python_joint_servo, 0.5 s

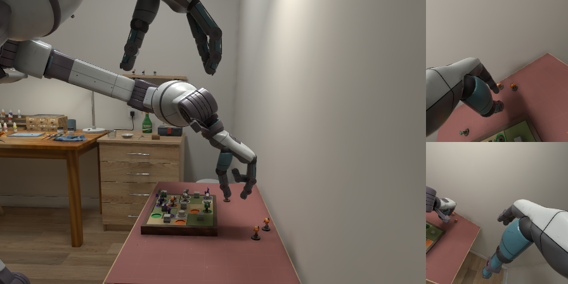R joints 83 43 -27 123 54 -114 45, 653 -234 1214, 0 0 -100, 100 0 0, 119, tips 21 -14 152, 30 130 154, 6 130 155. L joints 92 29 -80 95 39 -76 68, 804 7 894, -2 0 -100, -100 0 2, 10, tips 21 -36 153, 23 -80 155, 9 -54 92. Torso joints 473. Base. Camera 726 -764 1181, 1 98 -19, 100 -1 3
right.servo_j([1.449, 0.754, -0.470, 2.148, 0.940, -1.996, 0.793])
right.gripper.move(0.119)
right.move_thumb(0.021, -0.014, 0.152)
right.move_index(0.030, 0.130, 0.154)
right.move_middle(0.006, 0.130, 0.155)
left.servo_j([1.608, 0.505, -1.392, 1.656, 0.676, -1.322, 1.184])
left.gripper.move(0.010)
left.move_thumb(0.021, -0.036, 0.153)
left.move_index(0.023, -0.080, 0.155)
left.move_middle(0.009, -0.054, 0.092)
torso.move(0.473)
base.move(0.000, 0.000, 0.000)

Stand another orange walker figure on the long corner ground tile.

right.servo_j([1.448, 0.754, -0.469, 2.149, 0.940, -1.995, 0.795])
left.servo_j([1.589, 0.356, -1.399, 1.429, 0.585, -1.341, 1.302])
left.move_thumb(0.021, -0.037, 0.153)
